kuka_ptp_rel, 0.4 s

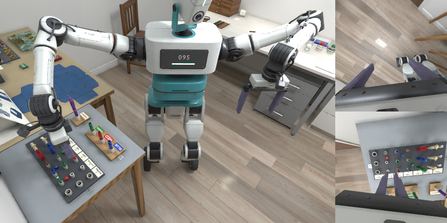R joints -37 123 17 90 -61 68 -110, 450 -462 131, -1 1 -100, -87 -50 0, 21. L joints -17 120 35 126 121 -85 48, 327 295 242, 0 0 -100, 0 -100 0, 128. Torso joints 341. Base. Camera 919 -120 831, -70 6 -71, 4 100 4

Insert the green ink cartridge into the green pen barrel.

R: PTP_REL {A1 -18.79, A2 6.71, A3 8.14, A4 -23.12, A5 8.39, A6 0.24, A7 -12.89}
L: PTP_REL {A1 0.10, A2 -0.06, A3 0.00, A4 0.09, A5 0.00, A6 -0.05, A7 0.06}
